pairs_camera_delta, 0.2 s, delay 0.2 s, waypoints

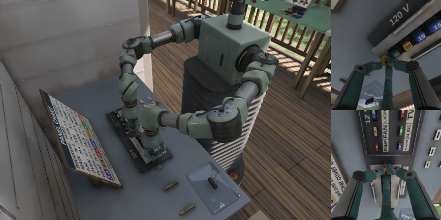R -154 81 1095, 1 72 69, 100 -1 0, 12, tips 0 -14 147, 12 3 145, -13 10 147. L -54 192 980, 0 72 69, -38 -64 67, 14, tips 0 12 145, 3 -17 145, -16 0 145. Base. Camera 901, -1 -72 -69

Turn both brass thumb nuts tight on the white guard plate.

R: position x=+2 y=+4 z=+6 rotation rx=+0.0 ry=+0.2 rz=+0.0 grip=+4 thumb thumb_x=+0 thumb_y=-1 thumb_z=+0 index index_x=+2 index_y=+19 index_z=+5 middle middle_x=+3 middle_y=-10 middle_z=-2 | L: position x=+0 y=+4 z=+4 rotation rx=-0.3 ry=+0.5 rz=+0.4 grip=-14 thumb thumb_x=+0 thumb_y=-7 thumb_z=-3 index index_x=-3 index_y=+16 index_z=-5 middle middle_x=+15 middle_y=+0 middle_z=-6 | base forward=+0 left=+0 turn_left=+0.0
